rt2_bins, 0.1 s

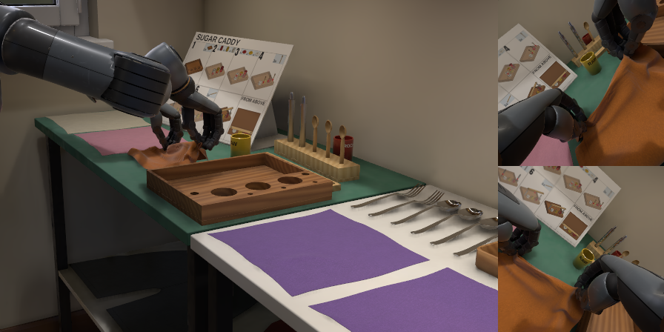R 561 -91 869, 0 0 -100, 99 15 0, 0, tips 19 49 118, 25 61 124, 6 56 124, -13 54 121. L 547 74 825, 1 0 -100, -99 14 0, 0, tips 18 -49 122, 25 -64 123, 6 -56 126, -13 -56 121. Base. Camera -118 -1432 1264, 50 82 -29, 86 -51 2

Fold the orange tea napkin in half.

0 128 128 130 128 128 129 255 128 128 128 128 128 128 128 128 128 128 128 128 129 128 134 127 129 127 255 128 128 128 128 128 128 128 128 128 128 128 128 128 128 128
